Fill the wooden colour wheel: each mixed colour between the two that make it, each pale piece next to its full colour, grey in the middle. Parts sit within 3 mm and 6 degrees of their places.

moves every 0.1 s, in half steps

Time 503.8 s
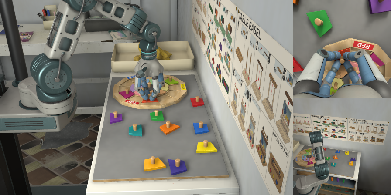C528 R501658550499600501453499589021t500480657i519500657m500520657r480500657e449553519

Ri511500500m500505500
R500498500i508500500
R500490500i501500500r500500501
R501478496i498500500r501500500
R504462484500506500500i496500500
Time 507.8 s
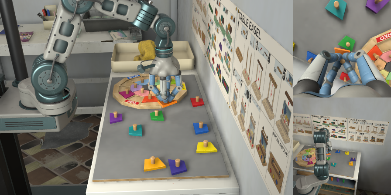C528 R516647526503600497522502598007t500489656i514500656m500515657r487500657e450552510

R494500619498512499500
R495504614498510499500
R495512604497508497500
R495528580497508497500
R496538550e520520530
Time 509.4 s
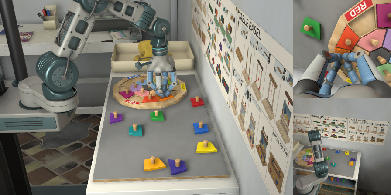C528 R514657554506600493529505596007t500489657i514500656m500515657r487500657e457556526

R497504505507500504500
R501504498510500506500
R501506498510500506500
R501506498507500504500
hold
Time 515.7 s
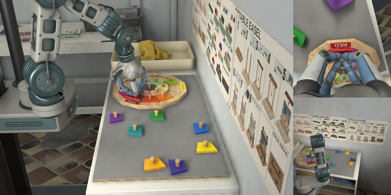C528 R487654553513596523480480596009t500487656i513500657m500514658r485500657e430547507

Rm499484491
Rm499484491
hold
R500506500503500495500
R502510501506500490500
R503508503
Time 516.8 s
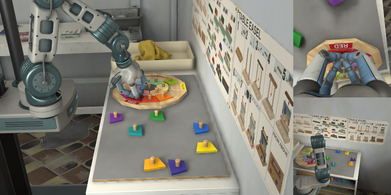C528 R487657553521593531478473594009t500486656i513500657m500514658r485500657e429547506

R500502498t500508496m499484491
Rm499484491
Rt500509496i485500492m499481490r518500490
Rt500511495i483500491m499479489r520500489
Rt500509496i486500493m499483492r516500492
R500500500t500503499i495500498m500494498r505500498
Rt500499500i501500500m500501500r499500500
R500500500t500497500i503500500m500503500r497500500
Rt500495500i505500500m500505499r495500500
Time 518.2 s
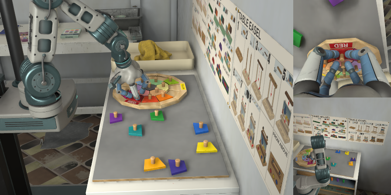C528 R487656553521592532478472594030t500475656i525500656m500524658r476500657e428547506

R499482496t500504499i493500498m500492496r508500496
R502466485500504502500t500511497i483500494m500485493r515500493
R506456468501508504500t500513495i480500491m500481491r518500491
R512464433499516506500t500497502i505500503m500506503r493500503
R515482402497524511500r488500506
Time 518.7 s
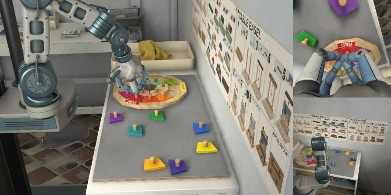C528 R489648543521593530487472595015t500481655i515500654m500515654r485500654e422546501

R519494384495528514500
R520500380495530514500m500506502
R521500377495530514500
R521500377493530514500
R521500377491530515500
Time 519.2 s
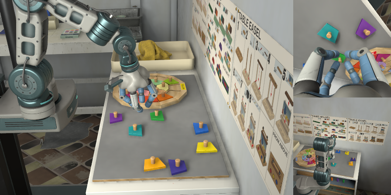C528 R494648510515597521517476596028t500476657i523500657m500524657r477500657e422547496

R519500378491530513500e522512472
R519500378491530513500
R519500378489530513500
R524500379488530511500
R522500379488528511500
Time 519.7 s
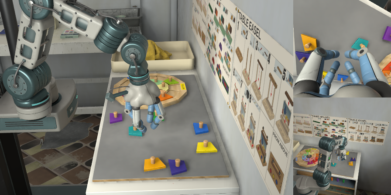C528 R498648478508599510544488589028t500476657i523500657m500524657r477500657e430550488

R520502382488528511500
R520506390486526512500
R517516409488522509500
R512524433491516506500
R509526463493508504500
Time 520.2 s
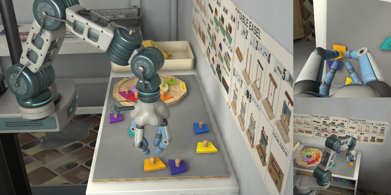C528 R502651453500600501561499579028t500476657i523500657m500524657r477500657e441556481

R505524486496504501500
hold
R500504500
hold
hold
hold
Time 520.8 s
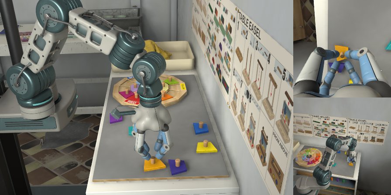C528 R502654452500600500562500579028t500476657i523500657m500524657r477500657e443557480

R502516501
R502530501498500500500t500504500i496500500m500496500r505500500
R502532501
R500524502t500504500i495500500m500496500r505500500
R498514500500500500500t500504500i495500500m500495500r505500500
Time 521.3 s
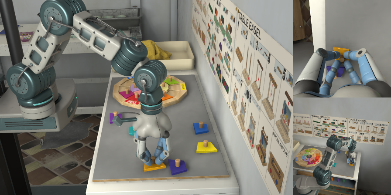C528 R502660453500600499562500579020t500481657i519500657m500520657r482500658e445559480

Rt500504500i495500500r505500500
Rt500504500i495500500m500495500r505500500
Rt500504500i495500500m500495500r505500500
Rt500502500i500500499m500495500r500500499
Rt500502499i496500498m500497499r505500498
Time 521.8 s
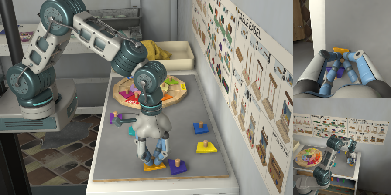C528 R502660453500600500562500579011t500484658i516500658m500515658r485500658e445559479

R500498500t500507496i487500493m500490494r513500493
R500490500t500512493i480500489m500482489r521500488
R500476502t500513493i478500488m500480488r522500487
R502456508500498500500i479500488e483492506
R505442521500494500500
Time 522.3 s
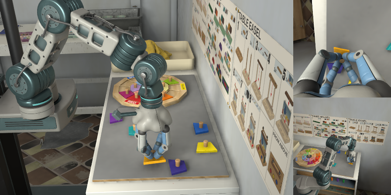C528 R502654454500600499561500579008t500486656i513500657m500513657r487500657e443558480

R510444557500488500500
R519460592500480498500
R522480616500476498500
R524494622500474498500
R525500626500472500500
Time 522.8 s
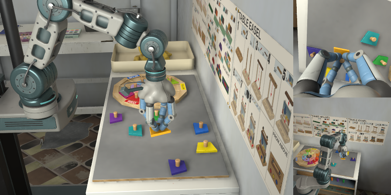C528 R508647480502600499544500590008t500486656i513500657m500513657r487500657e441553491

R525500626500472498500
R523500626500474498500
R523500626500474498500
R525500626500474498500
R524500624500472498500e526508545
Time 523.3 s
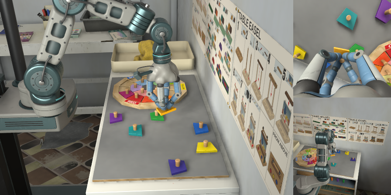C528 R514647513504600498521501598008t500486656i513500657m500513657r487500657e446551504

R524500624498472499500
R524500624498472499500
R525500628500474498500
R525500626500474498500
R524502622499474496500
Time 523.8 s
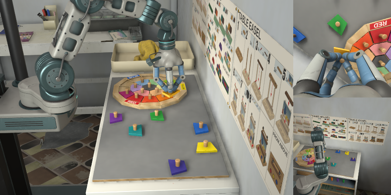C528 R521647546506600497497503600008t500486656i513500657m500513657r487500657e455554519

R522508614497474497500
R516524591498480499500
R511538561500486498500
R507538529
R503528512
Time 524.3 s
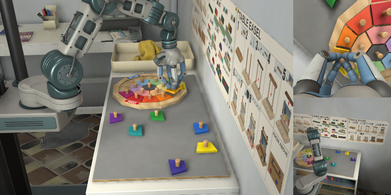C528 R525654564508600497483504599008t500486656i513500657m500513657r487500657e463559532

R499516502
hold
hold
hold
R502504500500492500500
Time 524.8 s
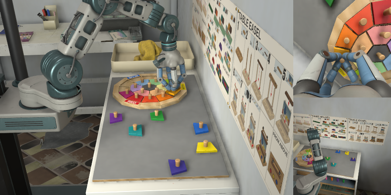C528 R525655564508600497483504598008t500486656i513500657m500513657r487500657e463559532

R500510502498488500500
R497510503499490502500
R491506506
R494504501503500505500e504512493
R502504500507500511500e516514490
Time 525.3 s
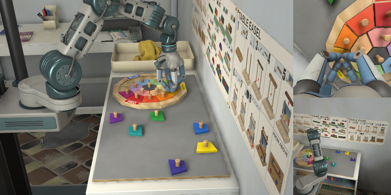C528 R524657564505600498477503597008t500486656i513500657m500513657r487500657e464560532

R503506497507500511500
R503506497504500507500
hold
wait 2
R500500500t500506498i490500495m500490495r511500495
R500498500t500501500i499500500m500499500r500500499
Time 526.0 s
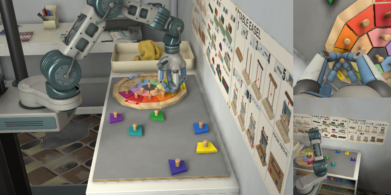C528 R524658564501600501477499597008t500486656i513500657m500513657r487500657e467562531

Rt500498500i502500500m500502500r498500500
Rt500496500i504500500m500504500r496500500
Rt500492499i508500499m500508499r491500499
Rt500491500i509500500m500508500r491500500
Rt500495500i506500500r494500500
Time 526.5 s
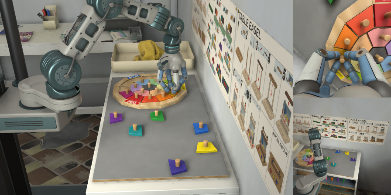C528 R524658564501600501477499597024t500478656i521500657m500521657r479500657e467562531

R500498500t500499501
R500488500
R501476498
R504460484500506500500
R507452463500512500500
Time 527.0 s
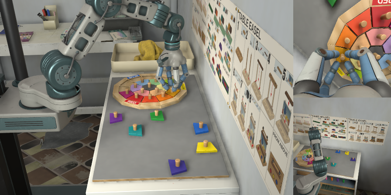C528 R525653563501600501479499598028t500477657i524500657m500524657r476500657e466560530

R517462426500524500500
R523482393501534498500
R527496376501538498500
R526498372501540498500
R528500372500540498500
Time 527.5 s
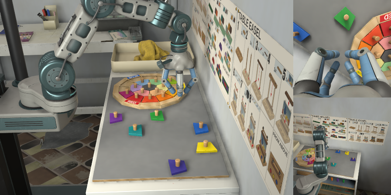C528 R530648536503600502508498600028t500477657i524500657m500524657r476500657e463558517

R528500372499540496500e501510446
R528500372501542496500e503514444
R526500372501542496500
R528500372501540496500
R529500374501540498500
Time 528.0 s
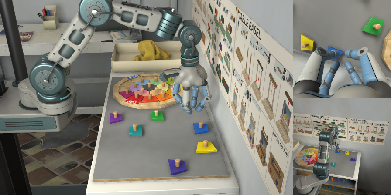C528 R537648502506600501544497590028t500477657i524500657m500524657r476500657e465561502

R529500374501540498500
R526504380501538496500
R521514400501532496500
R516522424501524498500
R512526456500514498500
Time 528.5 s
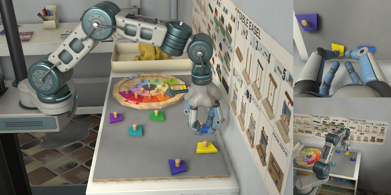C528 R543650474508600501569494572028t500477657i524500657m500524657r476500657e470568490

R506524482
R501514496500502498500
hold
hold
hold
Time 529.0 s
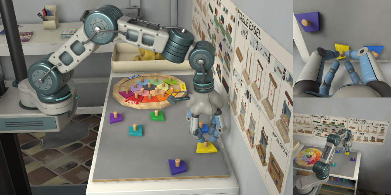C528 R544654471509600501571493570028t500477657i524500657m500524657r476500657e471569489

R499514502
R499530502t500505500i495500500m500495500r505500500
R500534502
R500526500t500505500m500495500r505500500
R500514500t500505500i495500500m500495500r505500500
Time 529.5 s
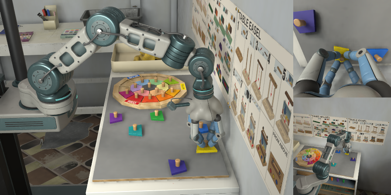C528 R544660472509600501571493570018t500482657i520500657m500519657r481500657e472571489

Rt500505500i495500500m500495500r505500500
Rt500505500i495500500m500495500r505500500
Rt500501500i495500500m500499500r505500500
R500500500t500502499i499500499m500498499r502500499
Rt500507496i492500495m500490495r509500495
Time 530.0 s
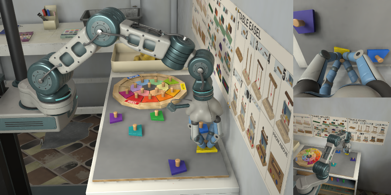C528 R544660472509600500571493570012t500485658i515500658m500516658r485500658e472571489

R500500500t500512493i484500490m500482490r517500490
R500490500t500515492i479500488m500478487r521500487
R500478502t500513493i481500489e494498499
R499458506498498500500e489490505
R496444517498492500500
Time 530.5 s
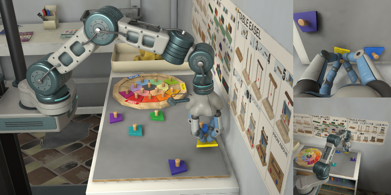C528 R544654473509600500570494571008t500487657i513500656m500514657r486500657e471570489

R492444549500478500500
R486458584500466500500
R483476607498456499500
R482490618498452499500
R480498620498450499500
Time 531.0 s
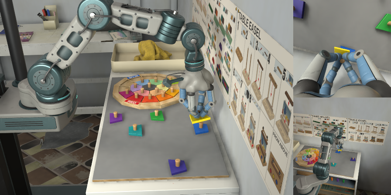C528 R540646497510599502541494591008t500487657i513500656m500514657r486500657e465562499

R482500620498448499500
R481500622498448499500
R481500622498450500500e492496543
R482500620498450500500
R482500618498448499500
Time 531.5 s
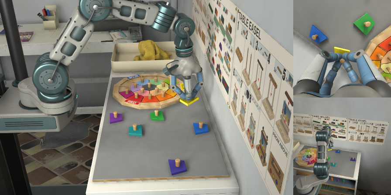C528 R536646529510599504495497600008t500487657i513500656m500514657r486500657e462559511

R482500622498448499500
R481500624496450499500
R481500622496450501500
R480500620496450501500
R481504616496452499500
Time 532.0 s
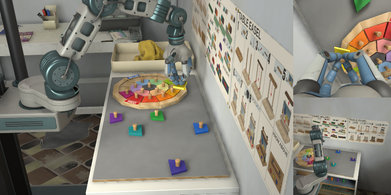C528 R531646561508600504451501587008t500487657i513500656m500514657r486500657e464559526

R483510607496454499500
R488524583498464499500
R491538556500478500500e516522533
R496536528500488500500e510522516
R498526511
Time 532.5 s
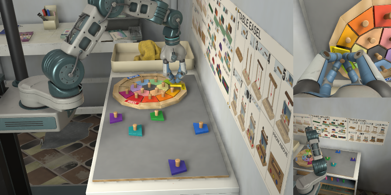C528 R528654577508600504431503573008t500487657i513500656m500514657r486500657e467563537

R500514502
hold
R500500498
hold
R500500500
